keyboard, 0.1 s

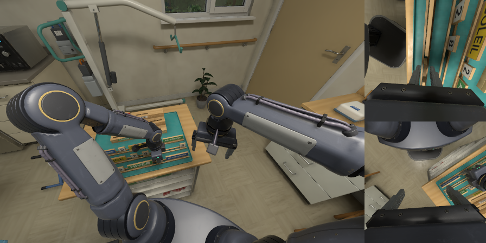R 103 408 241, 0 100 0, -96 0 27, 110. L -128 635 331, 0 100 0, -25 0 97, 24. Base. Camera 1433, 0 72 69, 100 0 0

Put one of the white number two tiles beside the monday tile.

L> f3
